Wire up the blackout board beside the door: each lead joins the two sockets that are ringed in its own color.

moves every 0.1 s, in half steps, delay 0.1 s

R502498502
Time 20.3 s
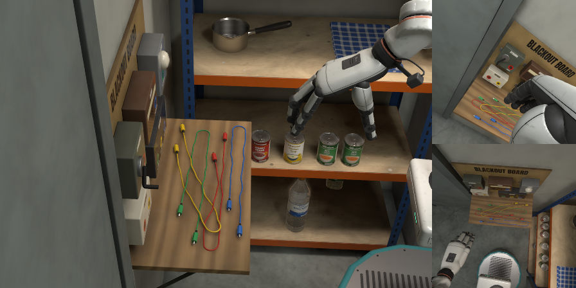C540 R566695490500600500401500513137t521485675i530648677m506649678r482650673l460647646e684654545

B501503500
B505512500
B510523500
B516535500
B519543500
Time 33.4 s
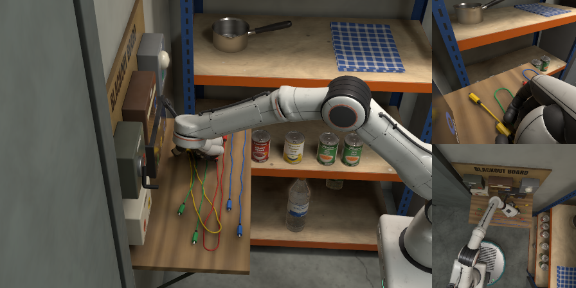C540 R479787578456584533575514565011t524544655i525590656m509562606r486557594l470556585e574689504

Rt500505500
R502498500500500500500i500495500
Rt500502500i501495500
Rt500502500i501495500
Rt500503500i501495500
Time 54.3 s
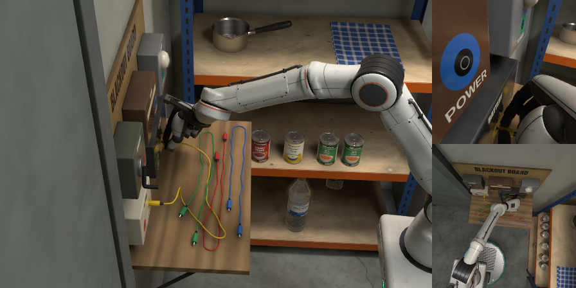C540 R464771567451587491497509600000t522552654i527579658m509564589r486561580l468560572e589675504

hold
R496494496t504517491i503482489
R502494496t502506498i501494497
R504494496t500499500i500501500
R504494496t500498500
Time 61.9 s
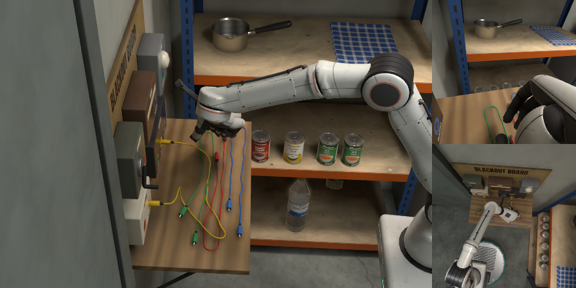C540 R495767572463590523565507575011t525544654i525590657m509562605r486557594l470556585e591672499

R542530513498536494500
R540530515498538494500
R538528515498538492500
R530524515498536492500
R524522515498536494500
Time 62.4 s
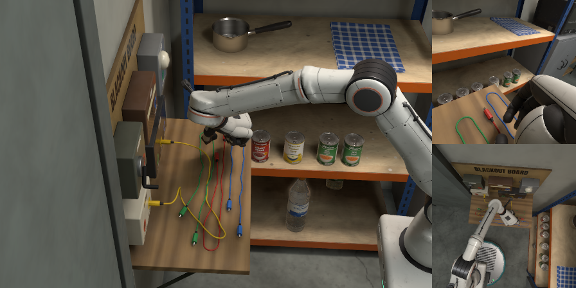C540 R506774576478593531587505548011t525544654i525590657m509562605r486557594l470556585e583680504

R518518513498536494500
R512514510498532494500
R506510510498524494500
R504508508498518496500
hold
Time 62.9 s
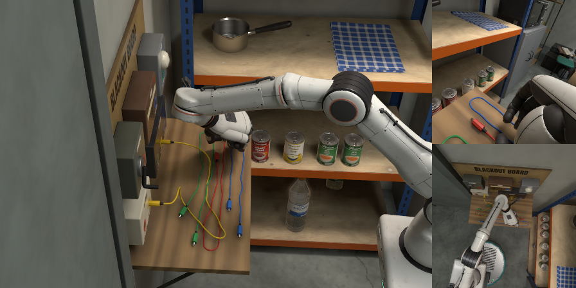C540 R509779580492594533598500522011t525544654i525590657m509562605r486557594l470556585e574691510

R502500500500502500500
hold
hold
R500506512
R499516526
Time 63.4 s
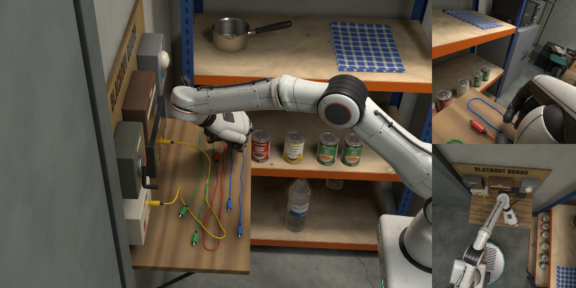C540 R509780581493594533598500519011t525544654i525590657m509562605r486557594l470556585e574693511

R499526536
R499526538502500502500
R499522534
R497518524
R498512514
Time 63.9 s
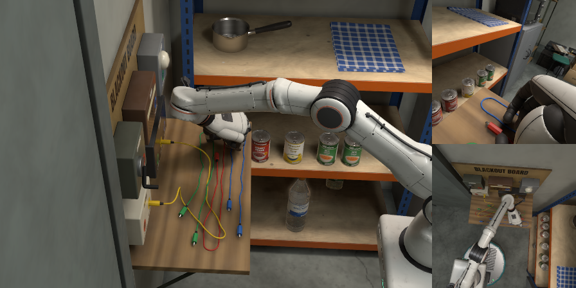C540 R508787590493594534598500519011t525544654i525590657m509562605r486557594l470556585e571700515

R500506508
R502500504
hold
hold
R502498498500502500500t499502500i500497500
Rt500504500i501495500
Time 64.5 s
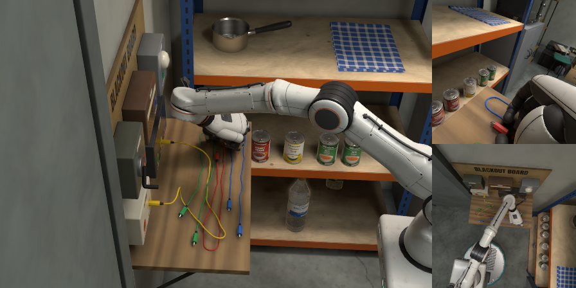C540 R508787591493594534598501519011t525544655i525590657m509562605r486557594l470556585e571701516

Rt500504500i501495500
R502500500t500503500i500495500
R502502500t500503500i500495500
R502504498i501495500
R502504498t500503500i501495500
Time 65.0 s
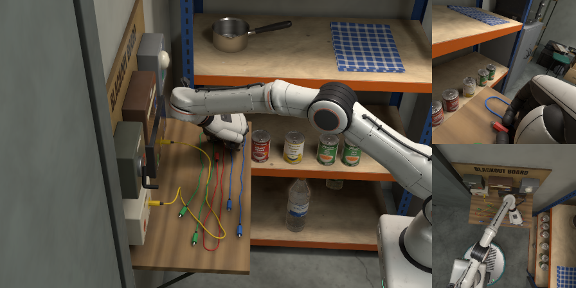C540 R508788591493594534598500518002t524549655i525582657m509561605r486557594l470556585e570701516

R500504498t500504500i500498500
Rt500500499i500499499r500500499
Rt500502498i500497497m500500497r500500497l500500498
Rt500504498i501494497m500499495r500500496l501500496
Rr500500496
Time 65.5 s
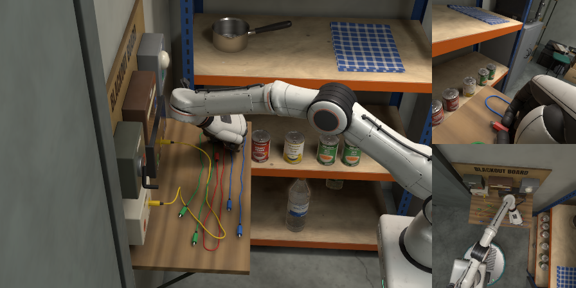C540 R508789591493594534598500518000t524550654i526580656m509562603r486557592l470556583e570702516

Rm500500495r500500496l501501496
Rt501505498m500500495r500500496l501501496
Rr500501496
R504492496m500500496r500501496l500501497
R504480492498498500500m500500496r500501496l500500497
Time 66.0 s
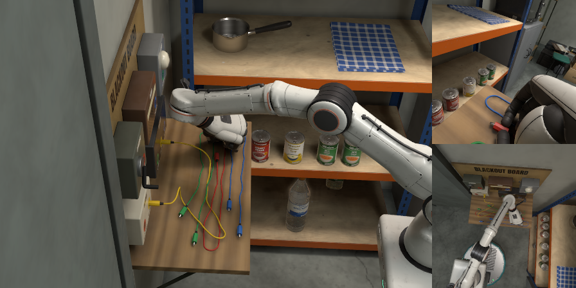C540 R508789591493594534598500518000t524551654i526579656m509561596r486557586l471557577e570701516

R503462482496488504500i501495498m500500496r500501496l500501497
R501450472494478510500m500501497r500501497l500501497
R497446458492474512500
R492446448490470512500t501506498m500502498r499502498l500501498
R484448439488470512500
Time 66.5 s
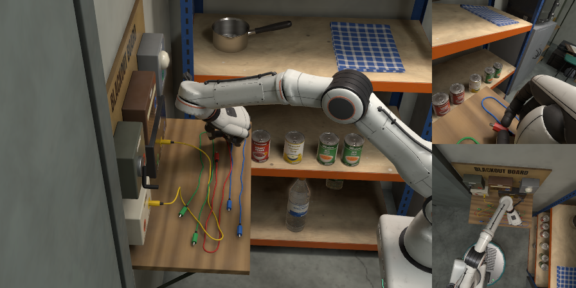C540 R507778583482595527594508534000t524551654i526579656m509562591r486559581l469558573e581684509

R482450435488472512500
R480452433488474512500
R476454431488474512500
R476456431488474512500
R474456429488474512500
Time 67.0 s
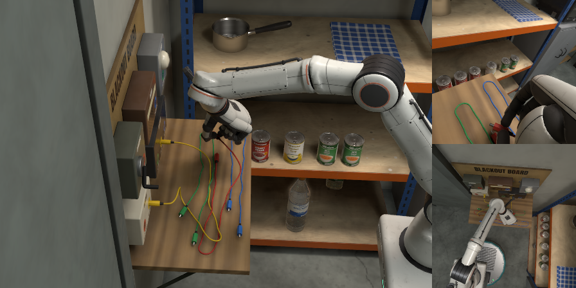C540 R499764562465593508578524558000t524551654i526579657m509563590r486560580l469559572e592671500

R474456427486474514500
R472456427486474514500
R472458429486476514500
R470458429486476514500
R470458429486476514500
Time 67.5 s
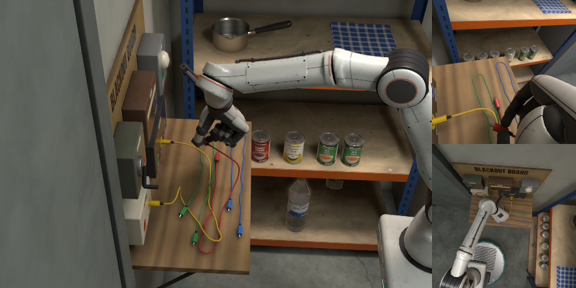C540 R491754543456589489561539569000t524551654i526579657m509563590r486560580l469559572e601664494

R470460429486476514500
R470462431486476514500
R470462431486476516500
R470460431486476516500
R468462433486474516500
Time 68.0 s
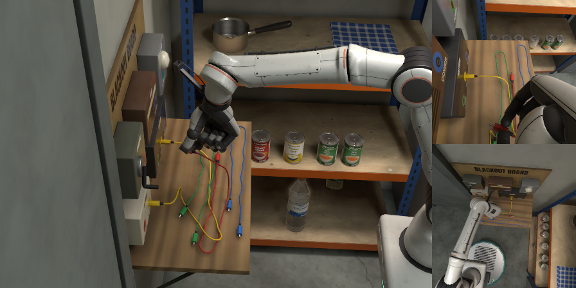C540 R482743522450580468538554575000t524551654i526579657m509563590r486560580l469559572e606662491

R466462433486474516500
R466462435486476516500
R470468445486478516500
R473474457486478516500
R481484473488482512500
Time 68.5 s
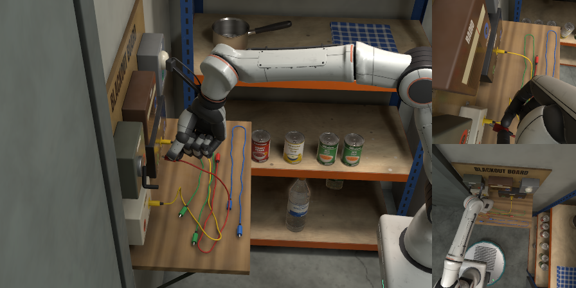C540 R473733504450568447513567573000t524551654i526579657m509563590r486560580l469559572e606661490

R488490488492486510500
R496496498
hold
R502498502498500502500
hold
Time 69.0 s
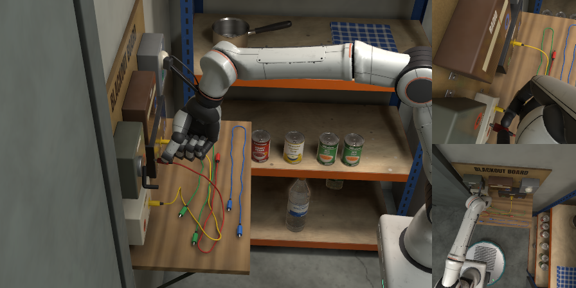C540 R470731500451562439503571570000t524551654i526579657m509563590r486560580l469559572e606662491

hold
Rt503505498i501494497m500501499r500501499
hold
hold
hold
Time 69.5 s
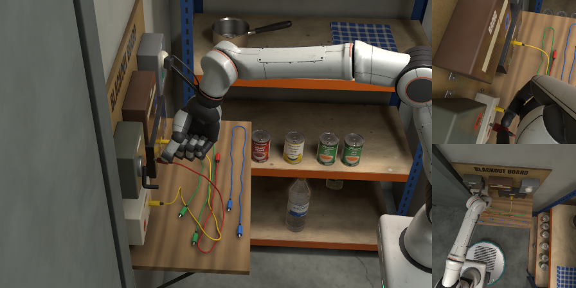C540 R470731500451562439503571570000t525551654i526579656m509564589r486561579l469559572e606662491

hold
hold
hold
R492498500
R484500498
R482502497
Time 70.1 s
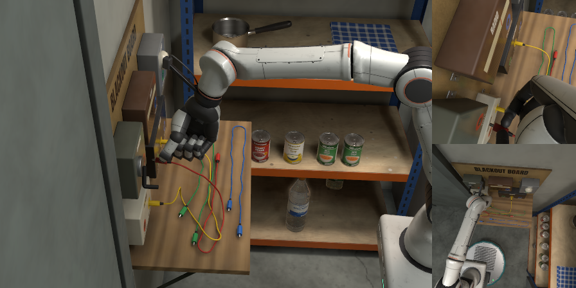C540 R468731500451562439503571570000t526551654i526579656m509564589r486561579l469559572e604663491

R486500500
R488496502
R492498502500500502500
R494498502
R496498502
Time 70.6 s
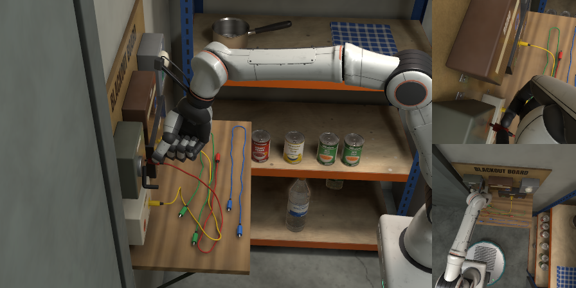C540 R465731500451562439502571570000t526551654i526579656m509564589r486561579l469559572e601664492

R498498502
hold
hold
hold
Rt501511495i502489494m500499502r500500502l501500502
R500496500t502519491i503482490m500499503
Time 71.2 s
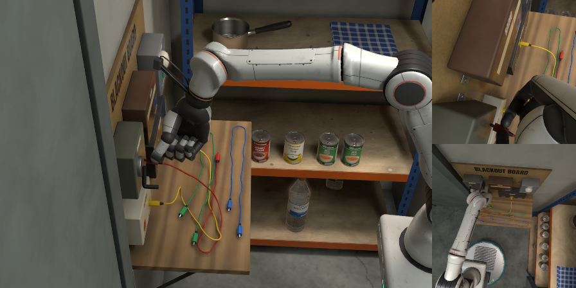C540 R464731500450562439502571570000t525551654i526579656m509564589r486561580l469559572e601664492

R500496502t503523489i504479487m500500501r500500501
R498496502t503523488i503478486r499501499l500500499
R498494502t504523488i503477485
R496492504m500500499r500501498
R494492504
